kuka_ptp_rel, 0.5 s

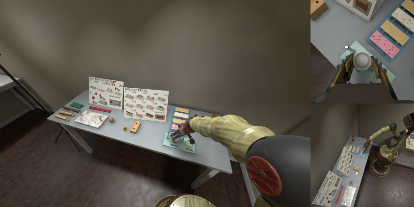R joints -10 -11 39 110 27 25 -54, 507 134 90, 27 24 -93, 65 -76 0, 55. Torso joints 188. Camera 58 209 806, 73 15 -67, 20 -98 0

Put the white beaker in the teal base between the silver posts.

PTP_REL {A1 -0.12, A2 0.46, A3 0.42, A4 -0.35, A5 0.41, A6 -0.47, A7 -0.35}
GRIP(52.5)
